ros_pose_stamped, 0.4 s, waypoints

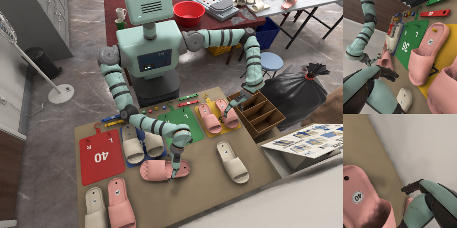R 640 -95 901, -7 -43 -90, 97 -22 3, 81, tips 12 -18 99, 18 94 102, 4 97 100. L 479 343 927, 42 0 -91, -1 100 -1, 81, tips 13 15 101, 18 -93 102, 4 -94 103. Base. Camera 804 -143 1715, -48 16 -86, 32 95 0
right_pose: {position: {x: 0.6402, y: -0.0946, z: 0.9015}, orientation: {x: 0.764, y: 0.606, z: -0.166, w: 0.149}}
right_gripper: {position: 0.0806}
right_thumb: {thumb_x: 0.0125, thumb_y: -0.0181, thumb_z: 0.0987}
right_index: {index_x: 0.0176, index_y: 0.0941, index_z: 0.1021}
right_middle: {middle_x: 0.0035, middle_y: 0.0974, middle_z: 0.1003}
left_pose: {position: {x: 0.4791, y: 0.3427, z: 0.9266}, orientation: {x: -0.008, y: 0.977, z: -0.004, w: 0.213}}
left_gripper: {position: 0.0806}
left_thumb: {thumb_x: 0.0129, thumb_y: 0.0146, thumb_z: 0.1009}
left_index: {index_x: 0.0180, index_y: -0.0932, index_z: 0.1017}
left_middle: {middle_x: 0.0039, middle_y: -0.0941, middle_z: 0.1027}
base: {forward: 0.0000, left: 0.0000, turn_left: 0.000}

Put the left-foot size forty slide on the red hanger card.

right_pose: {position: {x: 0.6403, y: -0.0885, z: 0.9021}, orientation: {x: 0.763, y: 0.605, z: -0.168, w: 0.152}}
right_thumb: {thumb_x: 0.0127, thumb_y: -0.0189, thumb_z: 0.0985}
right_index: {index_x: 0.0177, index_y: 0.0972, index_z: 0.0992}
right_middle: {middle_x: 0.0036, middle_y: 0.0972, middle_z: 0.1005}
left_pose: {position: {x: 0.4791, y: 0.3490, z: 0.9242}, orientation: {x: -0.008, y: 0.977, z: -0.007, w: 0.213}}
left_thumb: {thumb_x: 0.0131, thumb_y: 0.0147, thumb_z: 0.1009}
left_index: {index_x: 0.0180, index_y: -0.0938, index_z: 0.1021}
left_middle: {middle_x: 0.0039, middle_y: -0.0949, middle_z: 0.1022}
base: {forward: 0.0010, left: 0.0383, turn_left: -0.006}
